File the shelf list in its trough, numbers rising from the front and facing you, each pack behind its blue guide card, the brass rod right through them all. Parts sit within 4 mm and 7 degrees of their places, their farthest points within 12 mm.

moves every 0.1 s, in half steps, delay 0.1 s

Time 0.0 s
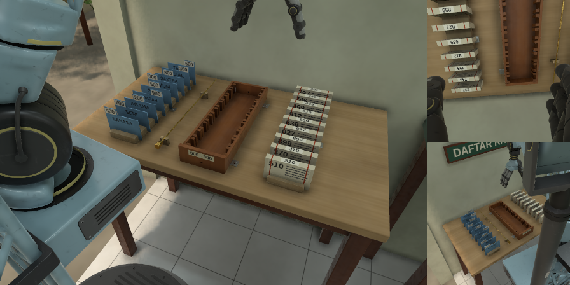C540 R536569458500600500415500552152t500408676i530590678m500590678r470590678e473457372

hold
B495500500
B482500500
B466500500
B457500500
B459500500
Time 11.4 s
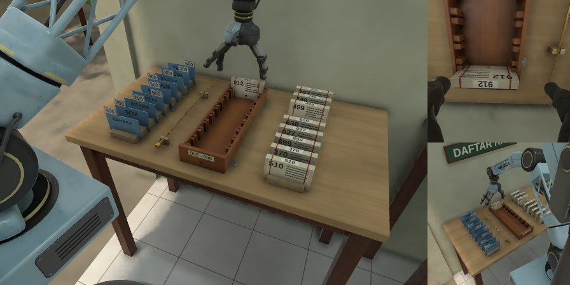C540 R519619495499600501409499541142t500416676i530622659m500581678r470623658e483496401

R394480474
R394488474
R392490473
R392490473
R392490473
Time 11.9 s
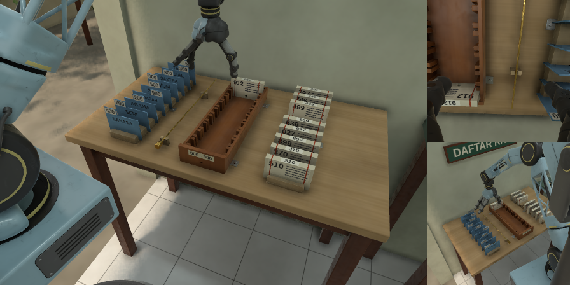C540 R492614488500600501409500541140t500417676i530625657m500581678r470624657e470481396

R392490473
R392490473
R392490473
R394490474
R394492474r500501499
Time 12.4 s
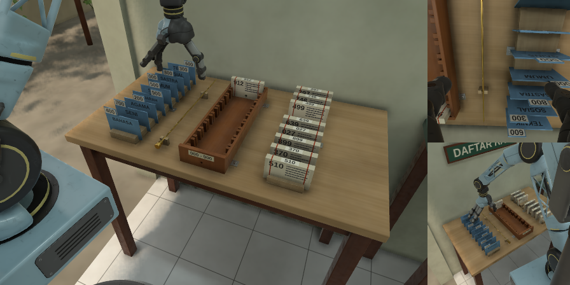C540 R465612481500600501409500541140t500417676i530625657m500581678r470624657e457471392

R395494473
R402502474
R415512478
R440520487
R466524492
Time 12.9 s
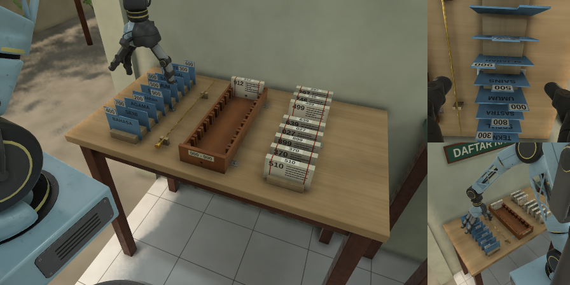C540 R441613475500600500409500541140t500417676i530625657m500581678r470625656e445465390

R487520496
hold
R500502500500500500500
hold
hold
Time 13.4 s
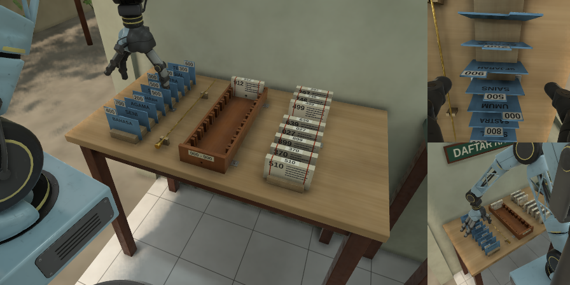C540 R438616474500600500409500541140t500417676i530625657m500581678r470625656e444466392

R501514496
R503530494
R503546494
R501552499
R501552499
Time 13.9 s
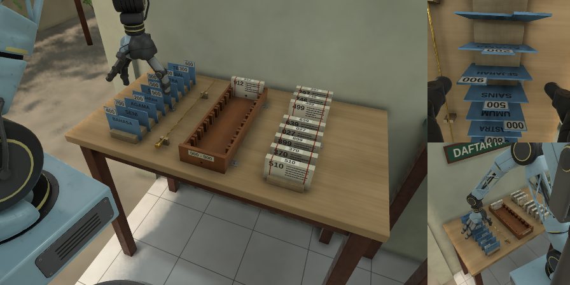C540 R438622473500600500409500541140t500417676i530625657m500581678r470625656e444468395

R499550499t500501500m500499500
R501540499t500505500m500495500
R500528500t500508500m500492500
R500514500t500510500m500490500
Rt500500501i500499501m500498500r500498501
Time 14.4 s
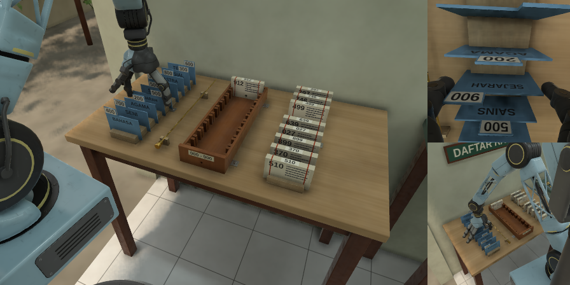C540 R438633473500600500409500541128t500423676i530625657m500574678r470625656e446473401

Rt500502501i500496504m500494501r500493506
Ri500492507r500493506
Rt500505500i500491507m500493501r500492506
Rt500505500i500492507r500492506
Ri500494505m500493501r500492506
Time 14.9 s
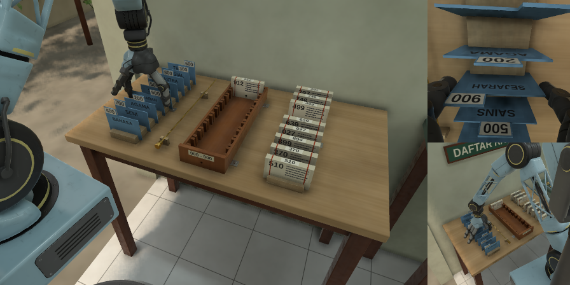C540 R438633473500600500409500541122t500426677i530616664m500571679r470616663e446473402

R500488500t500504500i500493505m500492501r500492505
R500470500i500495503r500492505
R500440500i500499501r500492505
R500412500r500493504
R510396501
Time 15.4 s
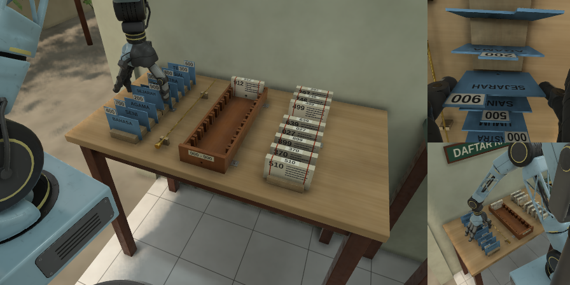C540 R438625473500600500409500541121t500426676i530606671m500571679r470605671e445470398

R523394505
R548410511
R577436516
R601466520
R612490523
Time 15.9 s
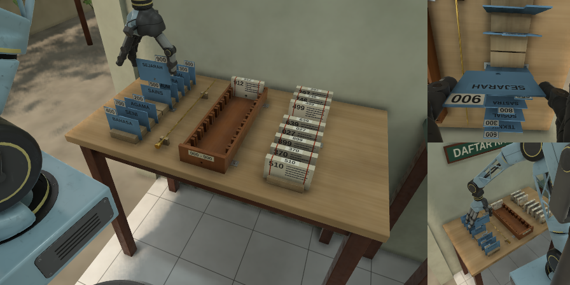C540 R449603476500600500409500541121t500426676i530610669m500571679r470601673e445462385

R615502523
R615506523
R615506523
R613508524
R613506524
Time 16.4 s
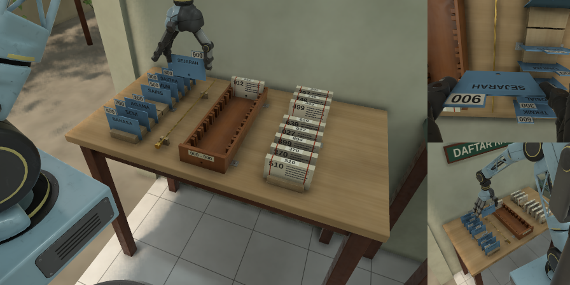C540 R478603482499600500409499540121t500426676i530610669m500571679r470601673e459469388

R613506524
R615506523
R612508523
R612516523
R608526521
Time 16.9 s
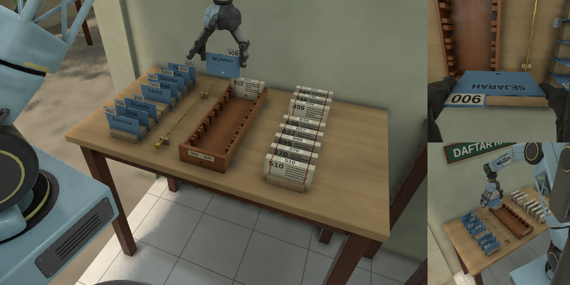C540 R507605488499600500409499541121t500426676i530610669m500571679r470601673e472479392

R594542519
R568556513
R538558509
R516548504
R504528501503500500500
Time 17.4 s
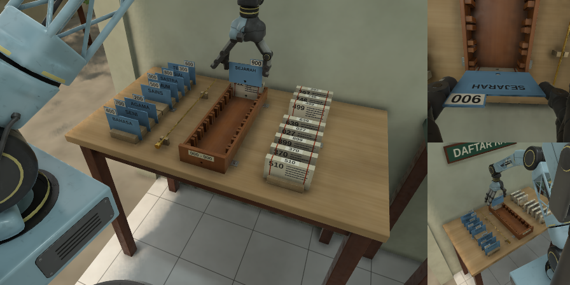C540 R525617492499600500409499541121t500426676i530610669m500571679r470601673e484494398

R499514499
hold
hold
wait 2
R500504500
R500510500
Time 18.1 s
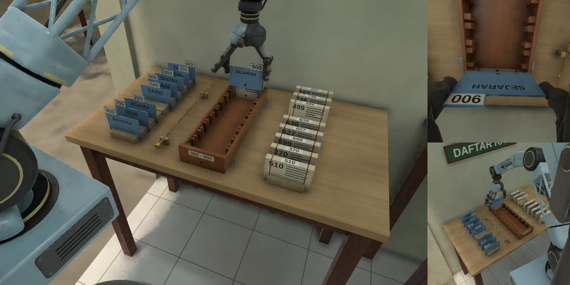C540 R525620492499600501409499541121t500426676i530610669m500571679r470601673e485495399

R500512500
R500510500
R500510500
R500516500
R500524500
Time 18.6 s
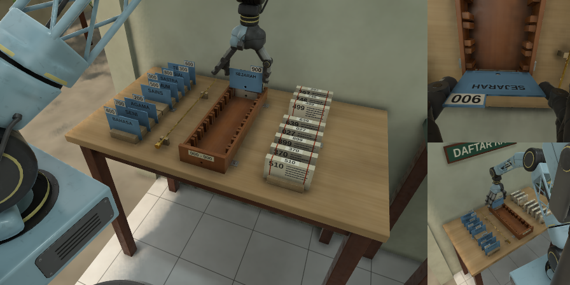C540 R525622492499600501409499541121t500426676i530610669m500571679r470601673e485497399

R499528499
R499532499
R500532500
R500528500
R500522500i500501499m500495500r500499501
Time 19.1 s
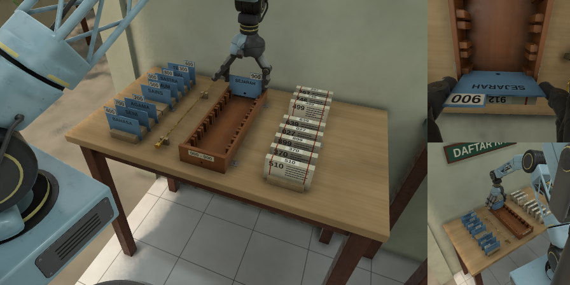C540 R525629492499600501409499541121t500426676i530610669m500571679r470601673e487500401

R500514500t500501500i500501500m500498500r500499500
R500510500t500499500m500501500r500500499
Ri500501499r500501500
Rt500499500m500501500r500501500
Rt500498500
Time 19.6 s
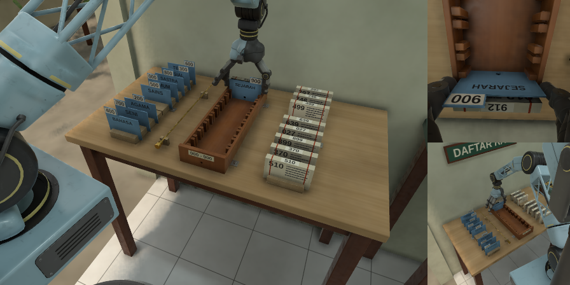C540 R525633492499600501409499541124t500425676i530609669m500572678r470601673e487502402

Rt500496500m500503500
Rt500493500i500505497m500507500r500507496
Rt500494500i500510493r500515491
R500486500i500511491m500505500r500518488
R500464500i500508493r500515489
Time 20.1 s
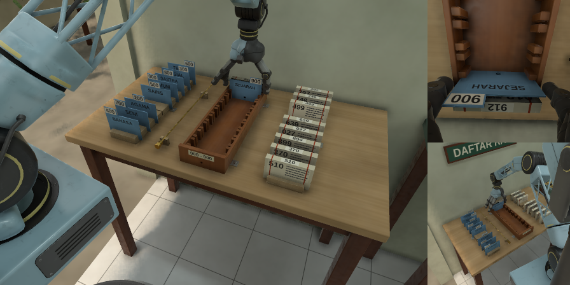C540 R525633492499600501409499541136t500419676i530614666m500578679r470608670e487502402

R500432500r500509492
R499406499i500507494r500506495
R500390497
R503390494
R510406479497500500500i500504496
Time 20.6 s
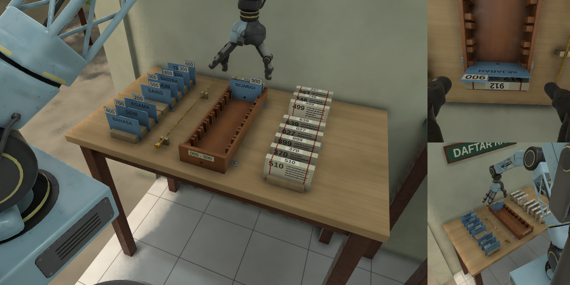C540 R525618492499600501409499540140t500417676i530619662m500580678r470624658e484493397

R516426455i500503497
R526456425i500503497
R534484402500500500500i500504496
R538510392
R540520391
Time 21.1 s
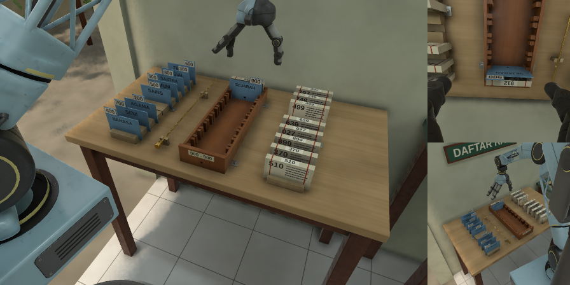C540 R530600478500600500408499540140t500417676i530622660m500581678r470624657e482481385

R538526392i500503497
R538526392
R537526391
R537526391i500503497
R538526392499500499500
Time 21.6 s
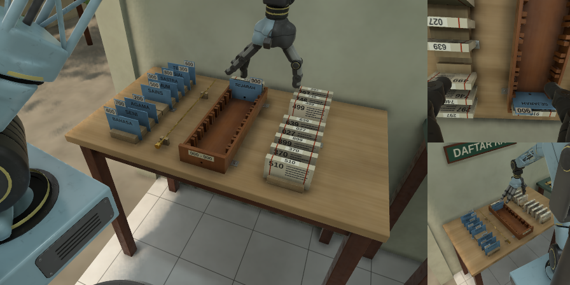C540 R540606450499600501408499540140t500417676i530621660m500580678r470624657e485475370

R538526392
R538528392i500503497
R538530392
R534534402i500503497
R529538416i500503497
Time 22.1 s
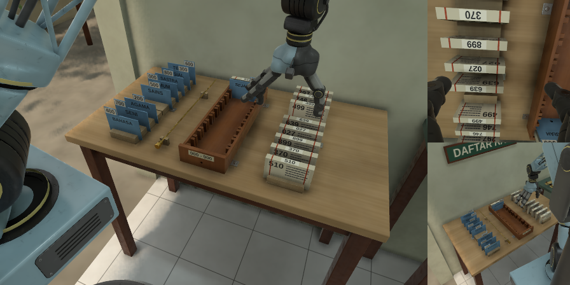C540 R550613423500600500408500540140t500417676i530619662m500580678r470624657e488472357

R519540443i500503497
R511536469i500503497
R504524490
hold
R500500500
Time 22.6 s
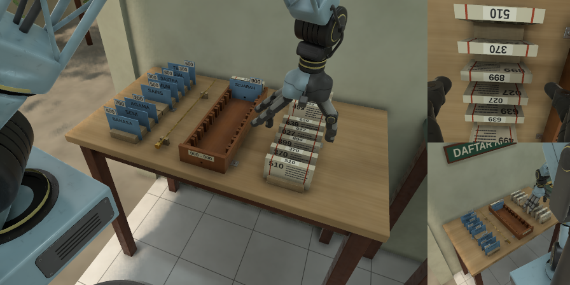C540 R554622410500600500408500540140t500417676i530616664m500580678r470624657e492474352

hold
hold
R500514500
R501528499
R501542499
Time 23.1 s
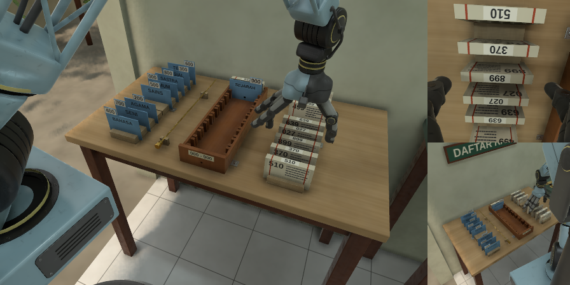C540 R554622410500600500408500540140t500417676i530616665m500580678r470624657e493475352

R501544499t500502500i500509492m500499500
R499538499t500505500m500496500
R500526500t500508500m500492500
R500512500t500510500m500490500
Rt500500501i500505496m500499500
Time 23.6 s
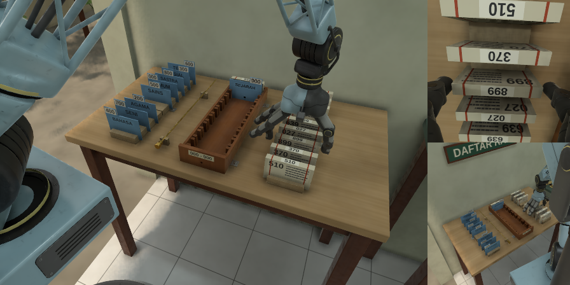C540 R555632410500600500408500540131t500422676i530620661m500576679r470624657e497479354

Rt500502501i500502498m500495501r500496503
Rt500505501i500497502m500490502r500493506
Rt500510501i500492506m500484502r500493506
Rt500510501i500492506m500486501r500492506
Rt500510501i500492506m500486501r500492506
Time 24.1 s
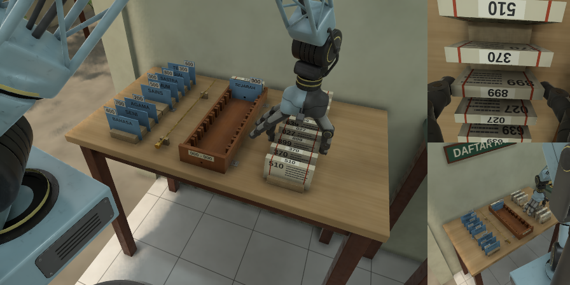C540 R555632410500600500408500540120t500426677i530618662m500569679r470619662e497480354

R499488501i500492505r500492506
R499470501i500492505m500486501r500492505
R500440500i500492505r500492505
R500412500i500492505r500493504
R496398510i500492505r500492504
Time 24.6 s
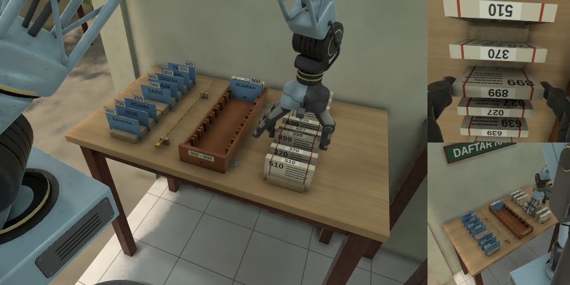C540 R554627410500600500408500540119t500427677i530606670m500569679r470607670e495477353

R488406527i500493504
R478428554r500494503
R468454578i500498501r500495502
R460478595
R456498605
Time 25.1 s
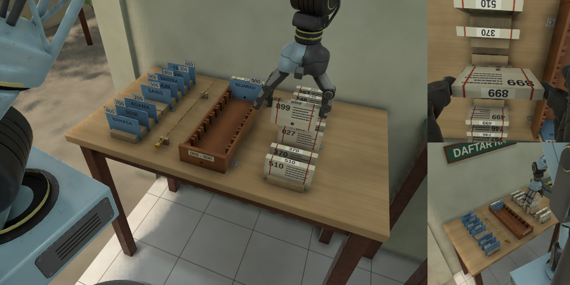C540 R551607419500600500408500540119t500427677i530598676m500569679r470597675e485469353

R456508608
R456510608501500501500
R455512607
R456512608
R456512608
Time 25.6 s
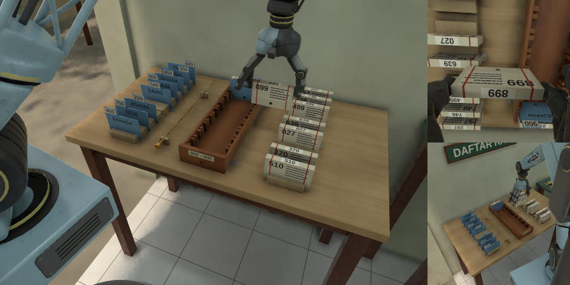C540 R540608446499600500409499541119t500427677i530598676m500569679r470595676e485474368

R456510608
R456512605
R456514605
R459522597
R464530585
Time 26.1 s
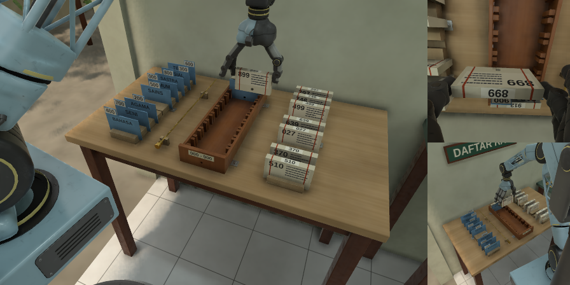C540 R528611473499600500409499540119t500427677i530598676m500569679r470595676e483483385

R475534560501500501500
R488534533
R497526509
hold
hold
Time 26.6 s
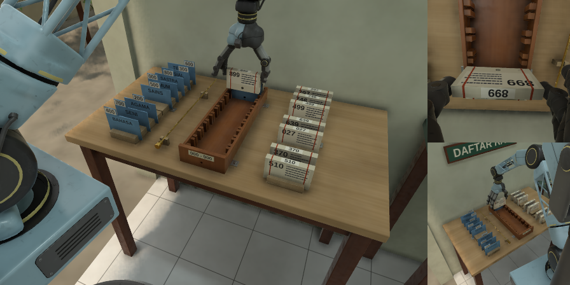C540 R523619487499600500409499540119t500427677i530598676m500569679r470595676e484491395

R500498500
hold
hold
R501504499
R501508499
R501510499
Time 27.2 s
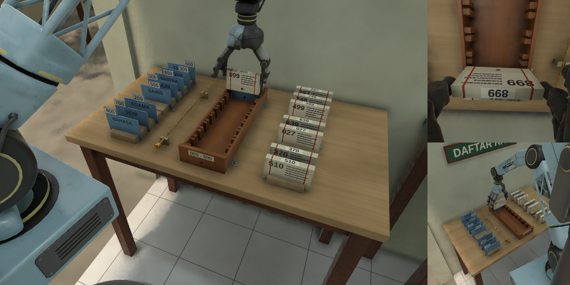C540 R523620487499600500408499540119t500427677i530598676m500569679r470595676e484491395

R501508499
R500510500
R500514500
R500522500
R500526500
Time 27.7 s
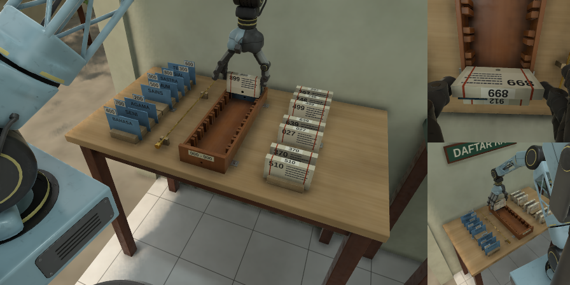C540 R523623487499600500409499540119t500427677i530598676m500569679r470595676e485493396

R500532500
R500532500
R500528500
R500520500t500507501i500499500m500490501
R500514500t500502500m500497500
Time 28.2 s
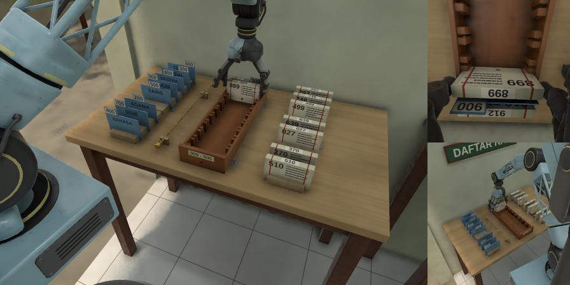C540 R523631487499600500409499540119t500427677i530598676m500569679r470595676e486497398

R499510499t500499500i500501500m500501500
Ri500501500
R500500500t500499500
Rt500499500m500500501
Rt500497501m500502501
Rt500497501m500503500
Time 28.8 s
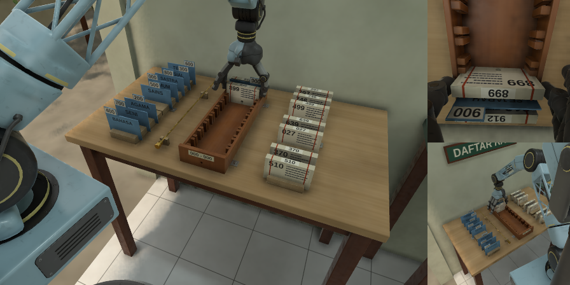C540 R523633487499600500409499540124t500424676i530598676m500572679r470595676e487498399

R499488499i500501499r500502499
R499470499t500497500i500514492m500506499r500515492
R486446503t500497499i500516490m500506499r500517491
R466428512t500497499i500516490r500516490
R438428521i500512491m500503499r500515490
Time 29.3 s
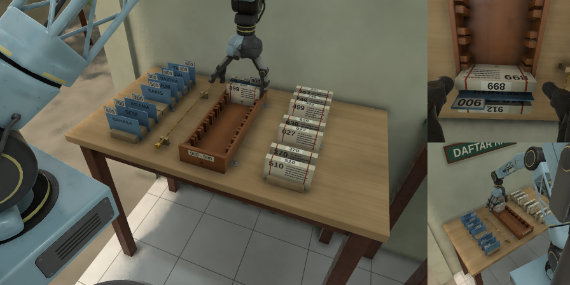C540 R522627487499600501409499540134t500420677i530608670m500577679r470606670e485495398

R414444525499500499500i500511491r500513490
R400464528t500499500i500506495
R393478532i500508493r500504497
R391486531i500505496r500505496
R390490532i500503497r500504496
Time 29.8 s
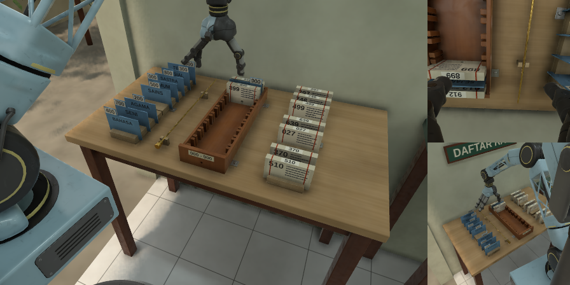C540 R498614494500600500409500540139t500418676i530623659m500580678r470622660e473485398

R390490532
R390488532500500500500r500501499
R391488531
R390492532r500505496
R399500530r500503497
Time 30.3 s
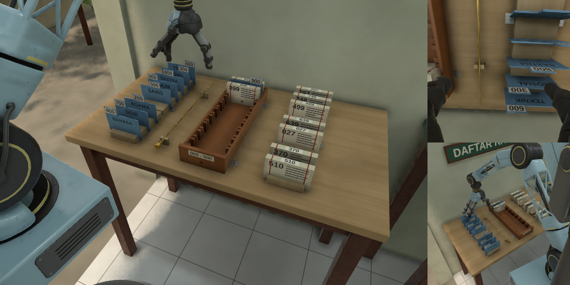C540 R473612501500600500409500540140t500417676i530624657m500580678r470622659e460482404

R410510527500500500500
R434518519
R461524512
R484522504
hold
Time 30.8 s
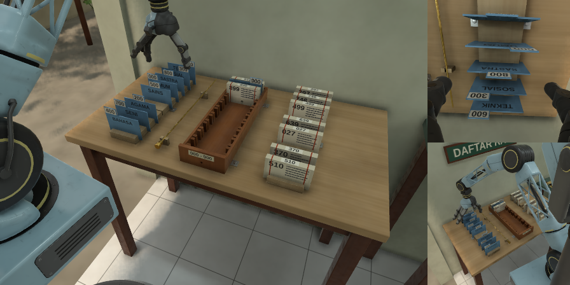C540 R453615507500600500409500541140t500417676i530624657m500580678r470625657e451483410

hold
hold
hold
R500514500
R497530500
R499546501
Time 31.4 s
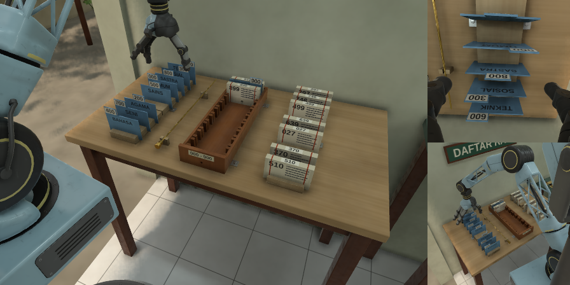C540 R453617507500600500409500541140t500417676i530624657m500580678r470625656e451484411

R499550501
R500552500
R500548500t500501500m500498500
R499538499t500505500m500495500
R500526500t500508500m500492500
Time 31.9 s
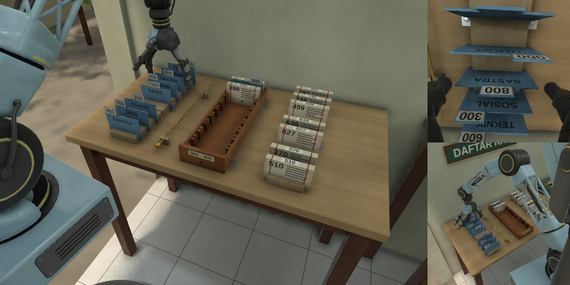C540 R453629507500600500409500541139t500418676i530624657m500580678r470625656e452490416

R500512500t500510500m500495500
R501506499m500495500
Rt500502500m500499500
Rt500497500i500498502m500494501r500497503
Rt500498501i500493506m500491502r500493506
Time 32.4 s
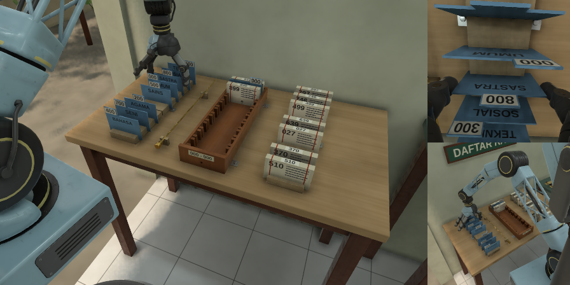C540 R453633507500600500409500541123t500427676i530624657m500573678r470625656e453491417

Rt500500501m500492501r500493506
Rt500505501i500492506m500492501r500492506
R500488500i500492506r500492506
R500470500t500506500i500492506m500494500r500492506
R501442499i500492505r500492505
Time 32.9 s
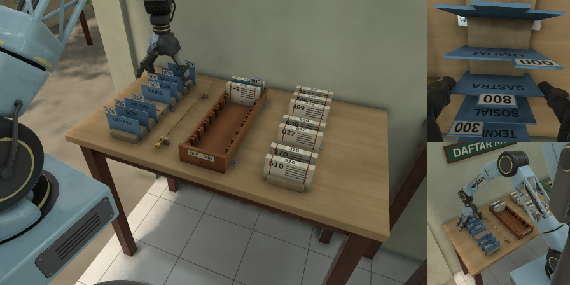C540 R453632507500600500409500541122t500424677i530615665m500569679r470615664e453491417

R504416499i500492505r500492505
R517406494i500493504r500493504
R537416485i500493504m500492501r500493504
R566440475
R587462468
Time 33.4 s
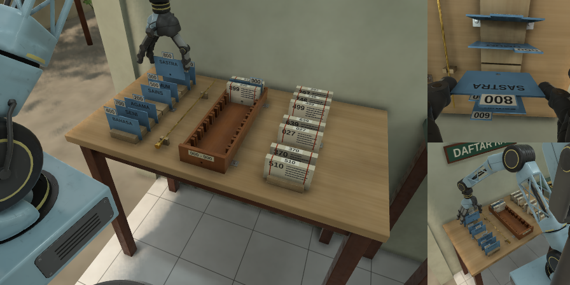C540 R456614506500600500409500540121t500426676i530604672m500570678r470604672e452482408

R601482462
R607498459
R608506458
R607508459
R607508459
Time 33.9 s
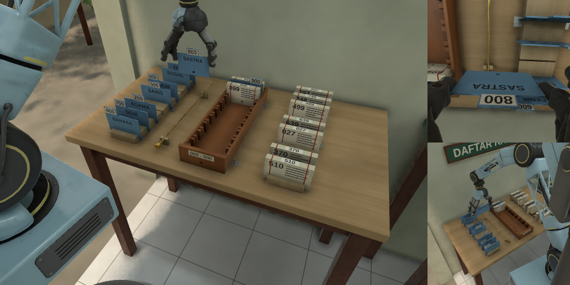C540 R481609496500600500409500540121t500426676i530601673m500570678r470601673e463479400

R607508459500500500500
R608510458
R608510458
R599518462
R584528468
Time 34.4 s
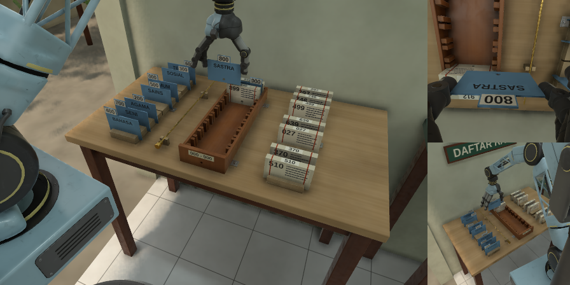C540 R508611486499600500408499540121t500426676i530601673m500570678r470601673e475482393

R559534477500500500500
R532534487
R510526496
hold
hold
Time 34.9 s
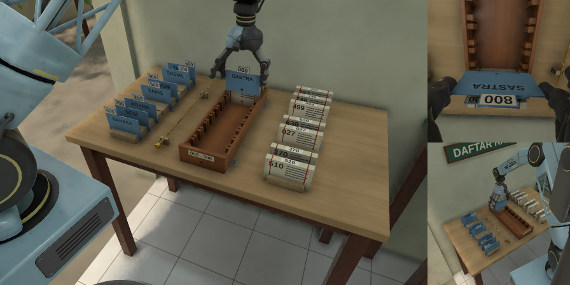C540 R521619481499600500408499540121t500425676i530601673m500570678r470601673e483487392

hold
hold
R499506501
R497512500500502500500
R497514500
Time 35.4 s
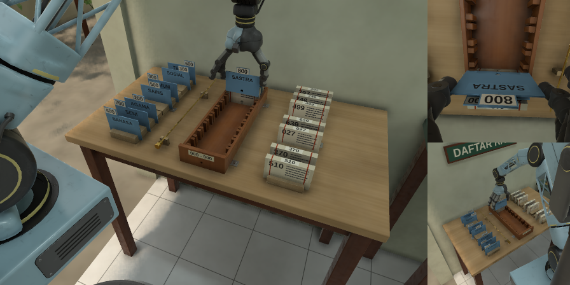C540 R521620481499600500409499540121t500425676i530601673m500570678r470601673e483487392

R499512499
R500512500
R500516500
R500522500
R500528500
